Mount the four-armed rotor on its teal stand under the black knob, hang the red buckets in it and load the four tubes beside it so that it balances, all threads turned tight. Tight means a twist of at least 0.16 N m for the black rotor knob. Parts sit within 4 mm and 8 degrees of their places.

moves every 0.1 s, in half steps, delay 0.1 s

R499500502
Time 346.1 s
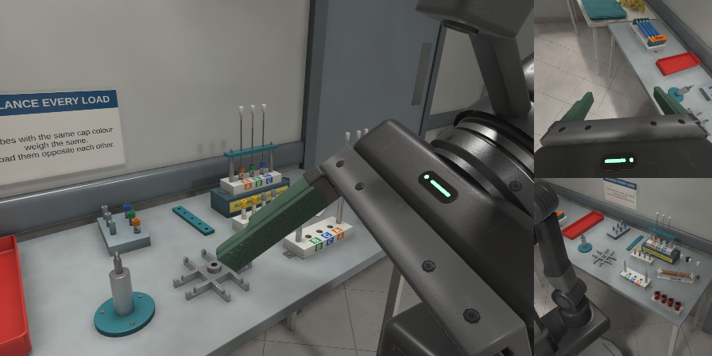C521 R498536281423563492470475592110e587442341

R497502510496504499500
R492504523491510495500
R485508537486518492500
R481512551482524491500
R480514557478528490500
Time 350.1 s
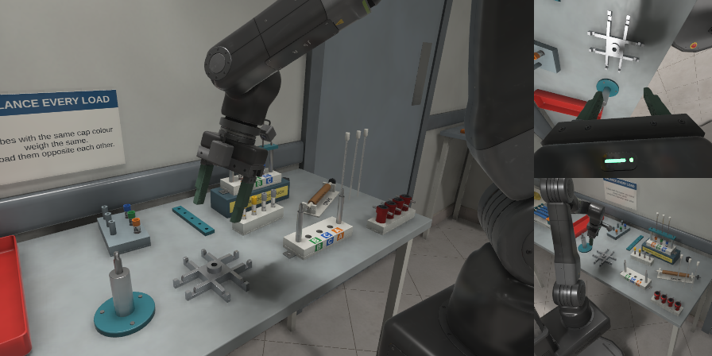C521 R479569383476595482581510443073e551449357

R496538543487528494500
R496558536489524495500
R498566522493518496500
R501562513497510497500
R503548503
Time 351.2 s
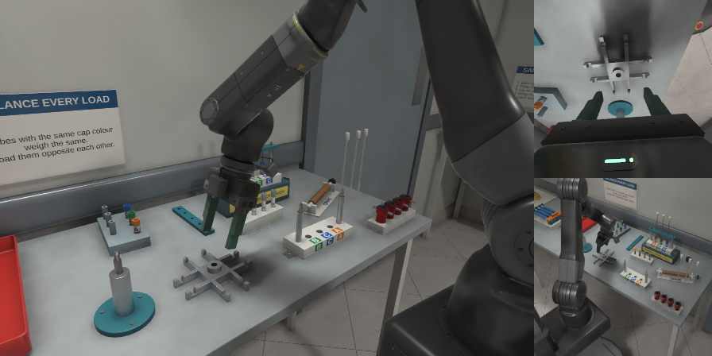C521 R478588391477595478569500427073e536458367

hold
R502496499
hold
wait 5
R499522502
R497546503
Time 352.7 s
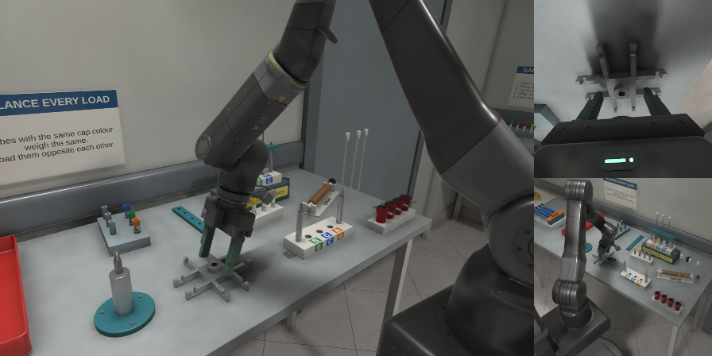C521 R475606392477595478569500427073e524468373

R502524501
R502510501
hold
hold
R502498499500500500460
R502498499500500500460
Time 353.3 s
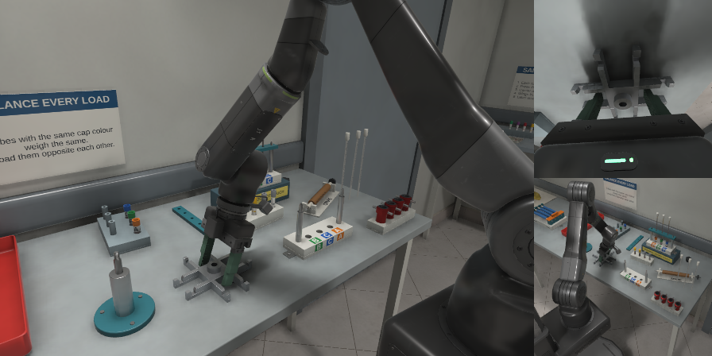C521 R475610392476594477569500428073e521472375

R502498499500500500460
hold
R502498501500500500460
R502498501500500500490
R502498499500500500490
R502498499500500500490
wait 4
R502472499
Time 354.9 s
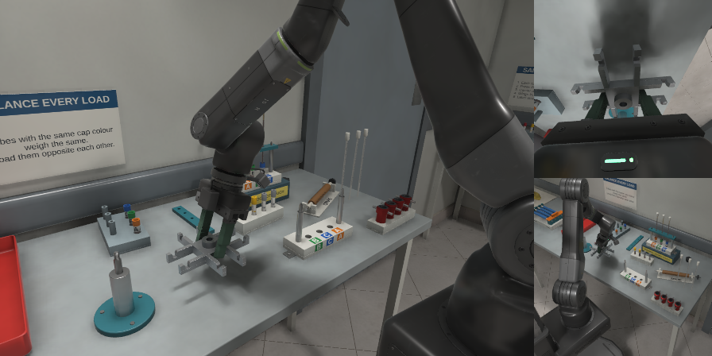C521 R473591390477595478569500427054e530463369

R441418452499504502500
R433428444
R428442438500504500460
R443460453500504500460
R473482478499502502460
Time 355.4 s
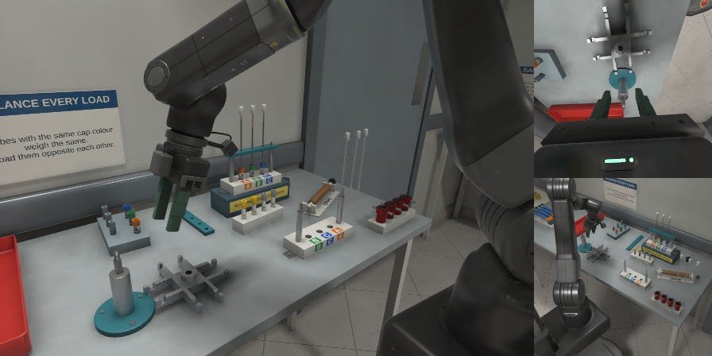C521 R455572376476595479566500425044e534457357

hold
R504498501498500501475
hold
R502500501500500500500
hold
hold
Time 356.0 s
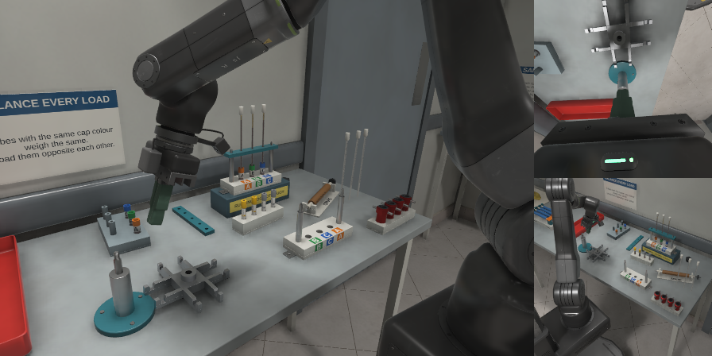C521 R453571375475594478566500425000e534457356

R514506510500498500520
R528518520500498500540
R537534529501498498540
R543546533501496498540
R535552529501496498540
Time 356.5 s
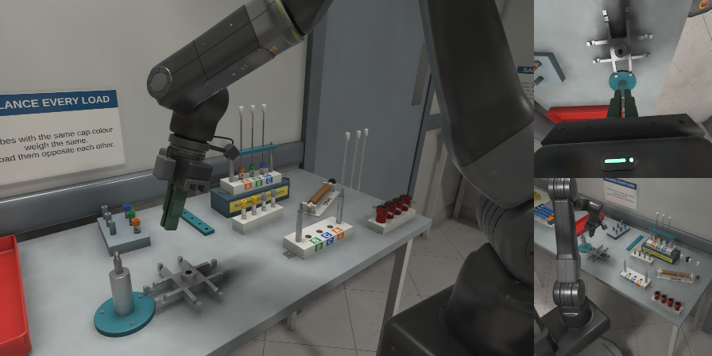C521 R459576379477595478567499426016e534458358

R528552520501498498540
R517546513500500500526
R510538507500500500500
R506528502
R502518499
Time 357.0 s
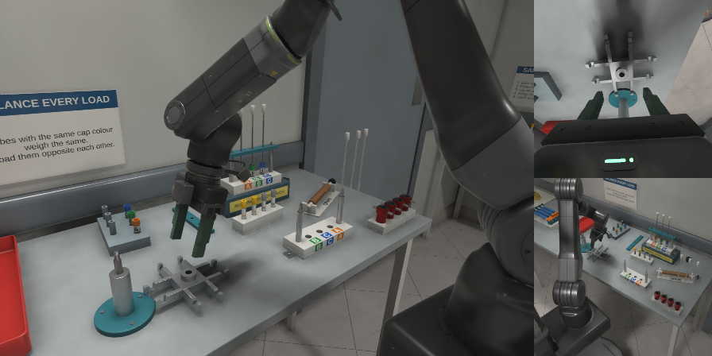C521 R464589384478595477568498427071e528462364

hold
R502500501
hold
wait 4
R502516499
R502536499502500501500
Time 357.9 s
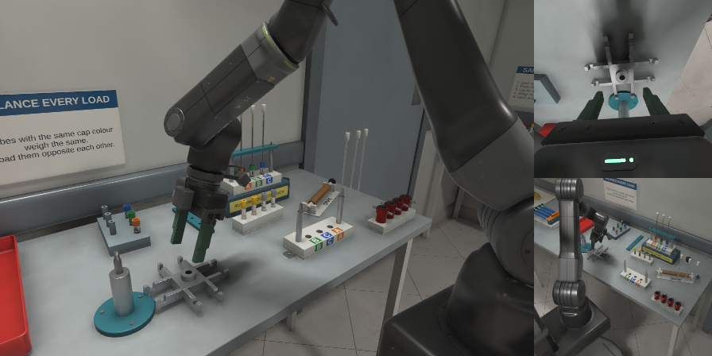C521 R464591384478595478568499427071e527463364

R502552499
R504556499502498499500
R504552499
R502540499
R502528499
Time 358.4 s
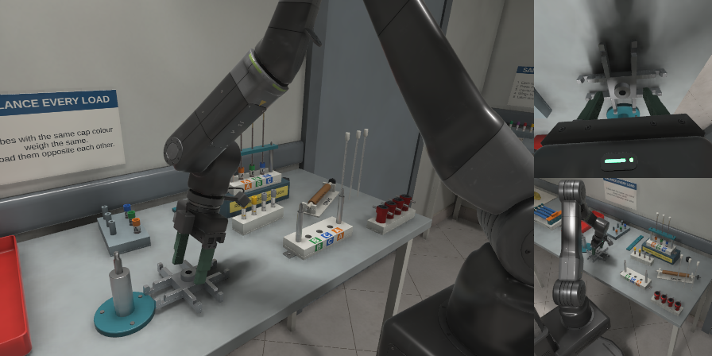C521 R464605383479595479569499427071e518471367

R502518501
hold
hold
R502498499500500500460
R502498499500500500460
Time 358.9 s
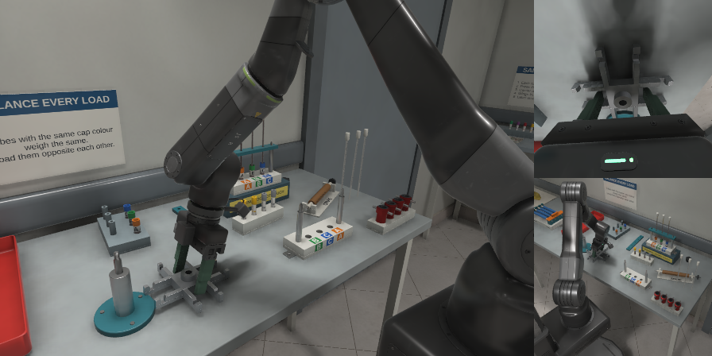C521 R464609383479595479569499427071e516473367

R502498501500500500460
hold
hold
R502500499499500502460
R502500499501500502490
R502500499500500500490
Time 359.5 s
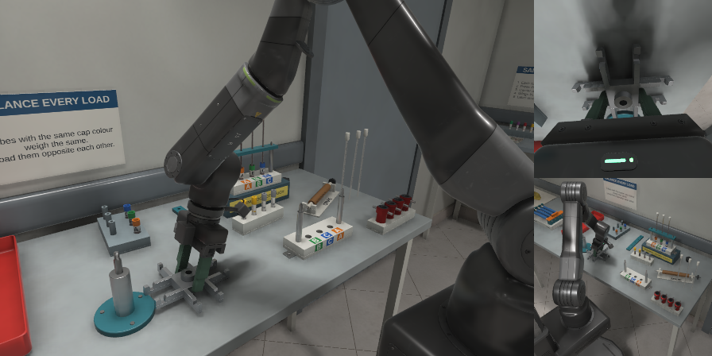C521 R464608384478595479569499427054e516473367

R502500499500500500490
hold
hold
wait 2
R502480499
R502456499
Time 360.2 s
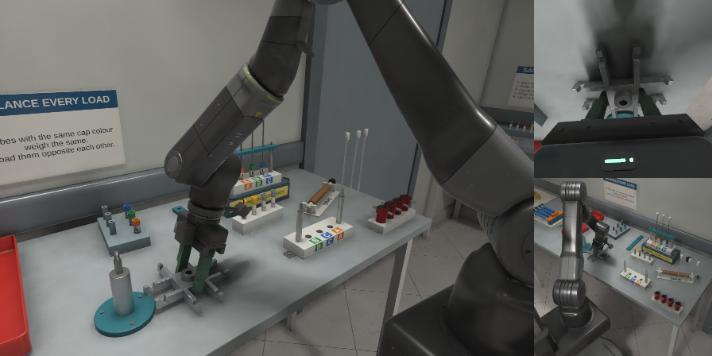C521 R464608384478595479568500427054e516472367

R501426498
R499406496
R494398492500502500500
R485400485
R474408476501502498500
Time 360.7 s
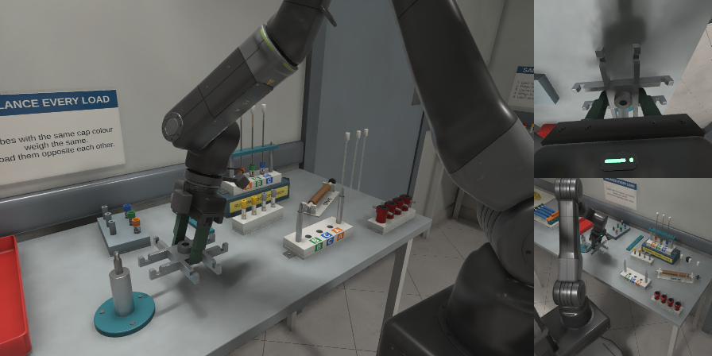C521 R463590383478595479568500427054e527462362

R462416466502502499500
R448438456502504499500
R440460448503504497500
R440480448503504497500
R447492454502504499500
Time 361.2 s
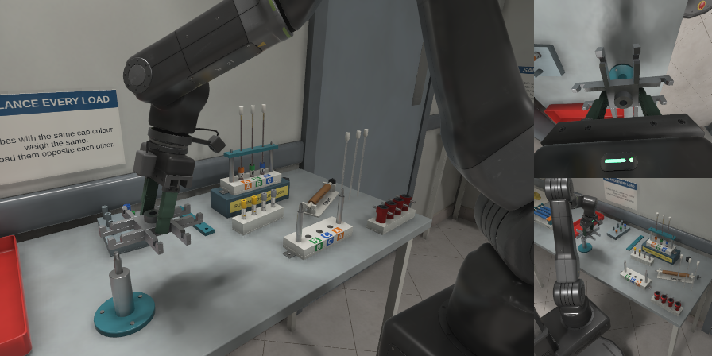C521 R451571373480596482566500425054e531458354

R460506466
R474516476500502500500
R487518486
R495514495
R502508501
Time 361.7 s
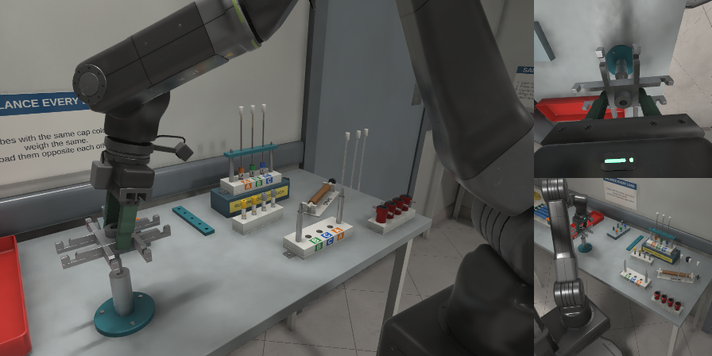C521 R441574364481597484564500423054e524463350

hold
hold
R502496499
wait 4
R502498501
R502502501
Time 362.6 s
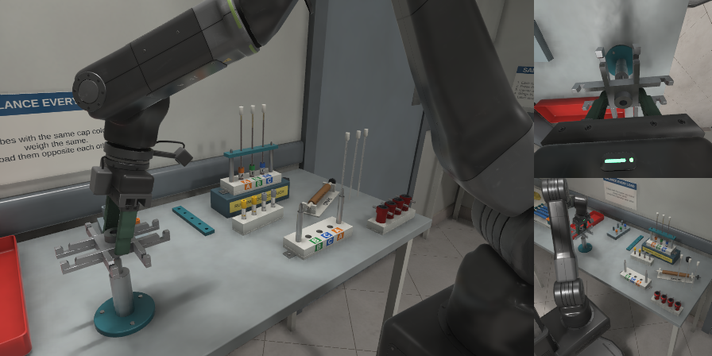C521 R441575364481597484564500423054e523463350

R500506500
R500508500500498500500
R501508498
R502508499
R504508499
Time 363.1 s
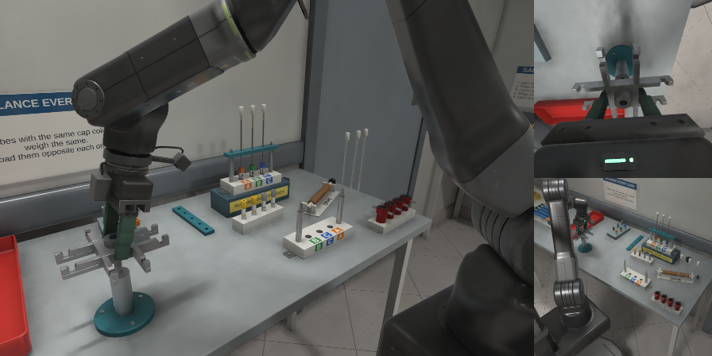C521 R440578364482597484565499424054e522464350

R504508501
R502508501
R502508501
R502506499
R502506499
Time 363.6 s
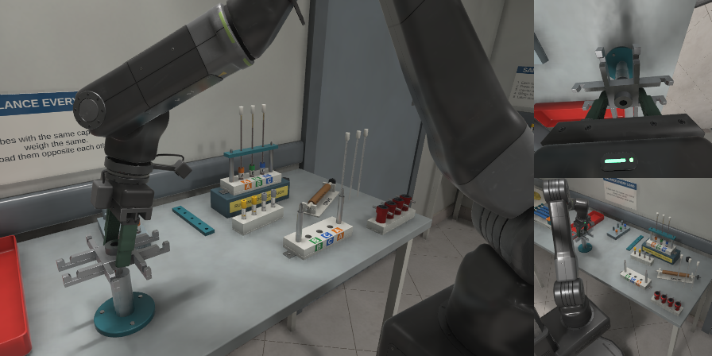C521 R440581364482597484565500424054e520466350

R502508499
R502510501
R502508501
R504508499
R504508499
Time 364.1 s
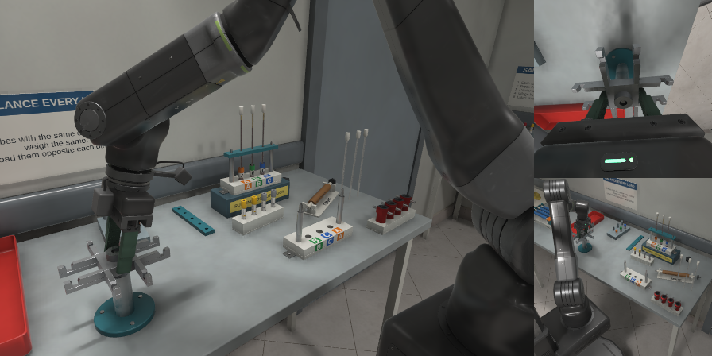C521 R440585364481597484565500424054e519467351

R502508499
R502508499
R502506499
R502504499
hold
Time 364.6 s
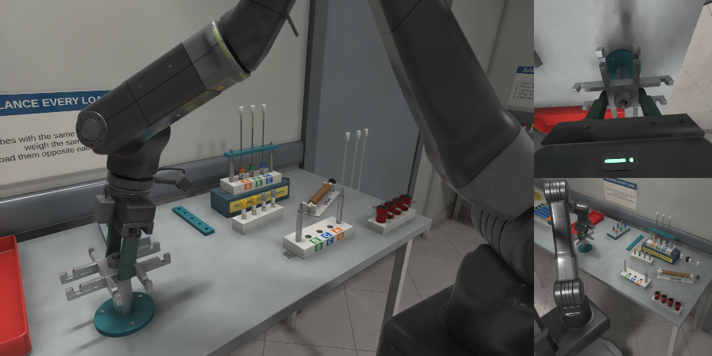C521 R440587364481597484565500424054e517468351

hold
R502500499500500500514
hold
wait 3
R504498501
hold
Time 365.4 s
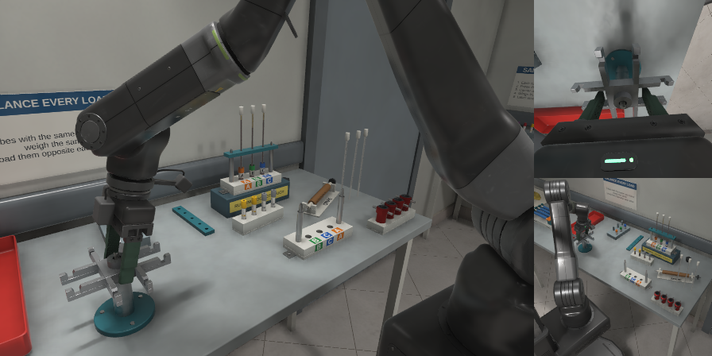C521 R440588364482597484565499424068e517468351

hold
hold
R502474501
R505450504502502501497
R524438524506506502500
R547440547508508500500
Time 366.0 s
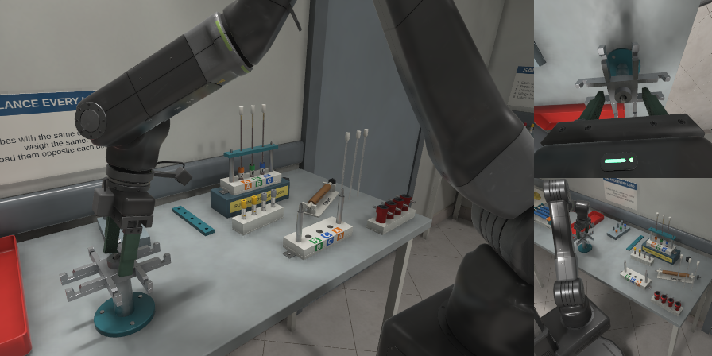C521 R441583365481597484564500423068e520466351

R564456568512512503500
R572476577513516504495
R577484580514516502500
R577486582514516502497
R575486581513516504500
